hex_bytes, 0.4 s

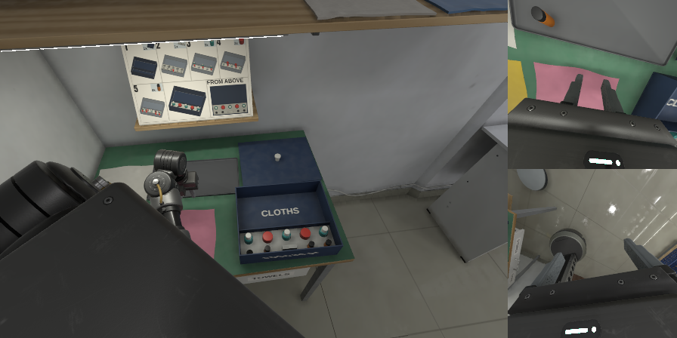R 621 421 -71, 0 100 0, 79 0 -61, 110. L -244 727 487, -1 99 13, 100 0 9, 35. Base. Head 38 50. Camera 830, 0 77 64, 100 0 0

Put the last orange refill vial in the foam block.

800800800800800800000A754B987F80781480AA7A800800800800800
